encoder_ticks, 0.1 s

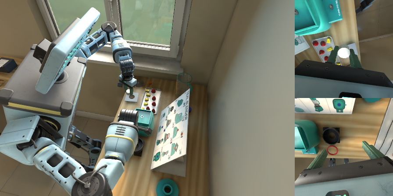R joints 126 43 -103 123 -82 82 -102, 400 -166 197, 0 0 -100, 0 -100 0, 110. L joints 130 54 -112 130 93 -77 123, 376 223 165, 1 0 -100, -75 66 0, 35. Torso joints 446. Base. Camera 447 -607 1005, 4 68 -74, 100 -5 1
3487,2538,881,3444,1110,2983,887,110,3525,2657,770,3528,3104,1168,3443,35,446,0,0,2048

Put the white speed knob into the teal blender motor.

3487,2538,881,3444,1110,2983,887,110,3498,2601,778,3527,3087,1184,3396,21,446,0,0,2048
